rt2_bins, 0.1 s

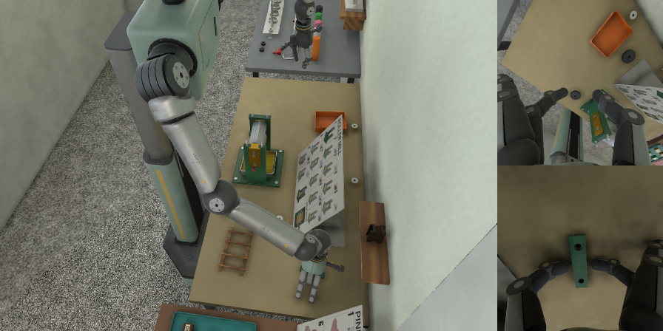R 508 -398 0, 0 0 -100, -20 -98 0, 30, tips 0 -25 129, 23 100 131, 0 23 130, -23 101 131. L 392 364 324, 0 -1 -100, 63 -78 0, 38, tips 0 29 145, 23 -100 131, 0 -27 147, -23 -103 129. Base. Camera 431 -941 1277, -13 61 -78, 99 16 -5

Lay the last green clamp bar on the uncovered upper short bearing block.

0 128 128 128 128 128 128 217 128 130 128 128 128 128 128 125 128 128 128 128 128 128 128 128 128 128 179 128 128 128 128 128 128 128 128 128 128 128 128 128 128 128
